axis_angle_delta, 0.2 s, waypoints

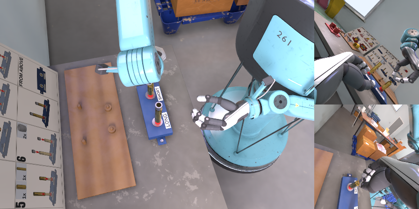R 462 -217 122, 0 0 -100, -89 -46 0, 10, tips 15 34 124, 24 60 126, 6 58 125. L 399 -86 62, 43 -90 0, -90 -43 0, 31, tips 15 -24 125, 21 -69 125, 4 -70 125. Base. Camera 722 67 720, -32 -32 -89, -74 68 3

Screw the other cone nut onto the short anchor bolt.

right position: 0.0 0.0 0.0; rotation: -0.33 -0.53 0.78 0.1; gripper: 0.0; thumb: 0.1 0.9 -0.3; index: -0.2 -0.6 -0.2; middle: 0.0 -0.2 -0.1
left position: 0.0 0.0 0.0; gripper: 3.0; thumb: 0.0 0.0 0.0; index: 0.0 0.0 0.0; middle: 0.0 0.1 0.0
base: 0.0 0.0 0.0
